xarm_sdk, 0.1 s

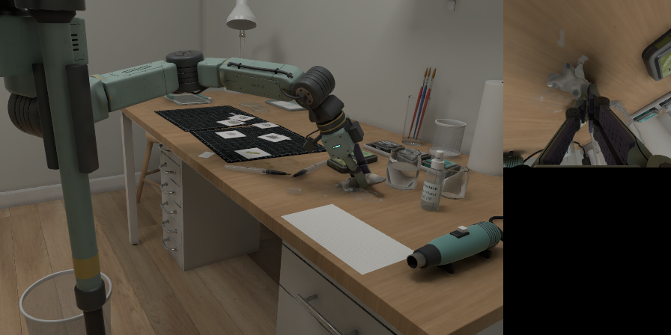R 472 -610 763, 21 -50 -84, 96 -6 27, 2. Camera -454 -579 1101, 91 23 -34, 25 -97 4
arm.set_servo_cartesian([472.1, -610.5, 763.2, 162.0, 28.1, 78.0])
arm.set_gripper_position(14)

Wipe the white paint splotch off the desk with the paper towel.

arm.set_servo_cartesian([474.8, -604.3, 763.2, 162.4, 28.5, 78.1])
arm.set_gripper_position(34)
